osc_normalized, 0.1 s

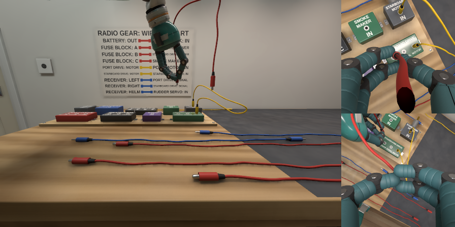R 522 -116 344, 40 14 -91, 55 -83 11, 0, tips 0 -6 129, 12 3 130, -12 4 131. L 602 -20 169, 35 -33 -87, -51 -85 12, 0, tips 0 8 145, 12 -12 146, -12 -2 144. Base. Head 0 13. Camera 191 0 127, 98 0 -22, 0 -100 0

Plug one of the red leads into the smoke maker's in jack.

[0.006, 0.066, -0.059, 0.029, 0.006, -0.062, 1.00, 0.000, 0.000, 0.000, 0.000, 0.000, 0.000, 0.000, 0.000, 0.000, 0.083, 0.046, -0.018, 0.016, 0.004, 0.004, 1.00, 0.000, 0.000, 0.000, 0.000, 0.000, 0.000, 0.000, 0.000, 0.000, 0.000, 0.000, 0.000, 0.000, 0.000]
